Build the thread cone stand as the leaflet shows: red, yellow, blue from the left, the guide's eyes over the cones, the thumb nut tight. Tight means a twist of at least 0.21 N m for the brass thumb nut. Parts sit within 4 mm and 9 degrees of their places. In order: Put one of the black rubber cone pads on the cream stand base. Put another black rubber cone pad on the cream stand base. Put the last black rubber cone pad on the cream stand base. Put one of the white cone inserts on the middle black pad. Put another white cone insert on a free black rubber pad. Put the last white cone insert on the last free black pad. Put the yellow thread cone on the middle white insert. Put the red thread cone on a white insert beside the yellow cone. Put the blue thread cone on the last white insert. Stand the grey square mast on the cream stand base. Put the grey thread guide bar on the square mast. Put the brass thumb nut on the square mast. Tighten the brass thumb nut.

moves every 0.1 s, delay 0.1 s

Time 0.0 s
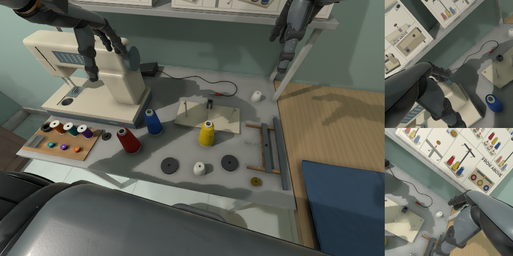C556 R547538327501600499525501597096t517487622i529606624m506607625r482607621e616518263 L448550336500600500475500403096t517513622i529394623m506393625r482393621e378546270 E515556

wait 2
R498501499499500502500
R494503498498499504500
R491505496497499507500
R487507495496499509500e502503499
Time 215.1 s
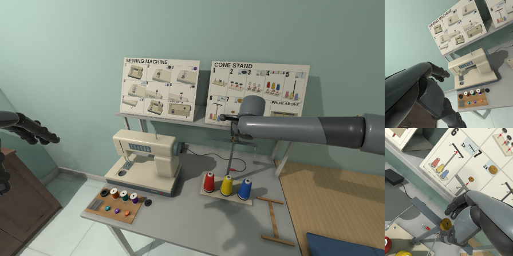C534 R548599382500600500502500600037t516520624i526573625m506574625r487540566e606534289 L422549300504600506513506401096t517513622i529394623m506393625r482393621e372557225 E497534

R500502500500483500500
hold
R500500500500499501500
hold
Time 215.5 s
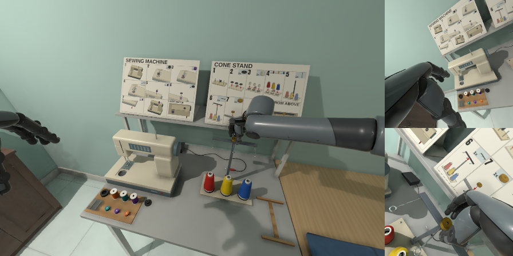C534 R548600382500600500487500599037t516520624i526573625m506574625r487540566e608535287 L422549300504600506513506401096t517513622i529394623m506393625r482393621e373557225 E497534

hold
R500501499t501503500i500497500m500496500
R499502499t501509500i499492500m500491500
Rt500512500i499488500m500487500
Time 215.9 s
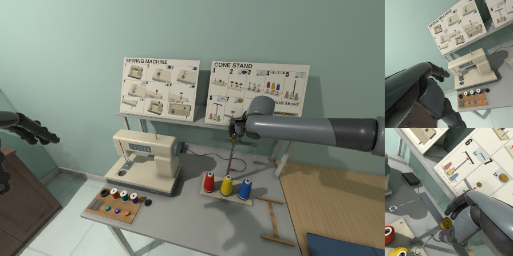C534 R548600382500600500487500599030t517523624i526570625m506570625r487540566e608535287 L422549300504600506513506401096t517513622i529394623m506393625r482393621e373557225 E497534

Rt500504499i500498499m500497499
Rt501516495i499493497m500493496r500500498
R500500500500501500500t504530488i499486495m500488493r500500497
R500499500500507500500t505536484i498481494m500483492
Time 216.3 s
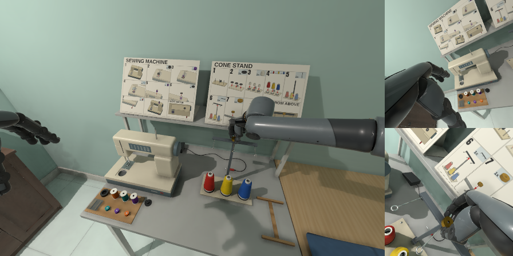C534 R548601381500600500488500599019t517530623i525566624m506565624r487540565e608535287 L422549300504600506513506401096t517513622i529394623m506393625r482393621e373557224 E497534

R500499500500514500500r500500497
R500499500500519500500i498481493m500483492r500500497
R500499500500522500500r500500497
R500499501500524499500t508535484r500500497e489499511
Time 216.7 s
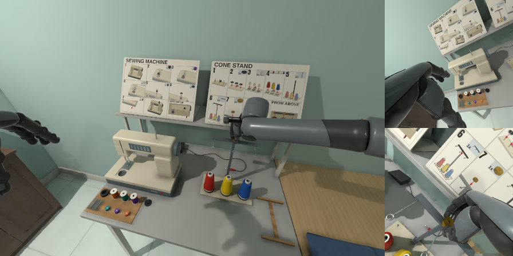C534 R548601381500600500517500598018t514530623i525564624m506565624r487540561e606536290 L422549300504600506513506401096t517513622i529394623m506393625r482393621e373557225 E497534

R500499501501525499500
R500499501501525500500i499483494r500501497
R500498500500524500500e485497512
R500499500500521500500t511534485m500483493
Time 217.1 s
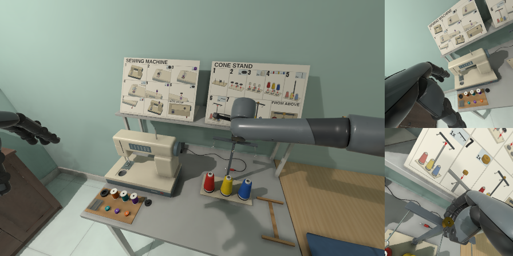C534 R548601382500600500551500586018t512530623i525564624m506565624r487541557e600535295 L422549300504600506513506401096t517513622i529394623m506393625r482393621e373557224 E497534

R500499500500517499500r500501499
R501498500500510499500
R501499500500504500500t512533486i499485495m500483493r500501499
Rt512532486
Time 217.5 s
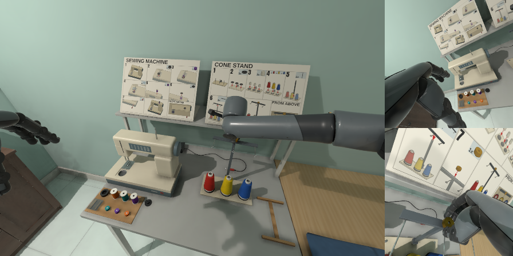C534 R548601382500600500560500580018t512530623i525564624m506565624r486542556e597535297 L422549300504600506513506401096t517513622i529394623m506393625r482393621e373557224 E497534

Ri499486495m500484493
Rt509525491i499489496m500488495
Rt503509498i500496499m500496499
Rt500499500i500501500m500501500
Rt500499500
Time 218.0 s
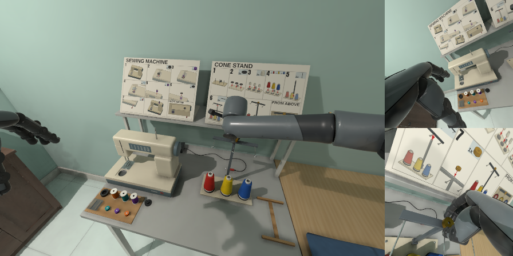C534 R548601382500600500560500580021t512528623i525564624m506566625r486543556e597535297 L422549300504600506513506401096t517513622i529394623m506393625r482393621e373557224 E497534

R500499500t501499500i500502500m500502500
Rt501499500i500502500m500502500
Rt501494500i501506500m500505500r500499502
Rt503491500i501510500m500506500r500499505
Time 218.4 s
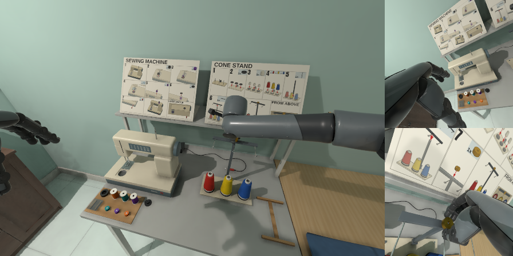C534 R548600382500600500561500579030t513523623i526570624m506570625r487542557e597535297 L422549300504600506513506401096t517513622i529394623m506393625r482393621e373557225 E497534

Rt503494500i501507500r500498506
Rt503498500i500502500r500498506
Rr500499505
Rr500500504
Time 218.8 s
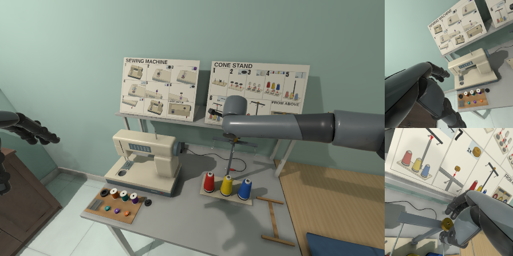C534 R548600382500600500561500579038t516519623i526574624m506574625r487540565e597535297 L422549300504600506513506401096t517513622i529394623m506393625r482393621e373557225 E497534

hold
hold
R500498500500488500500
R500496500500474500500
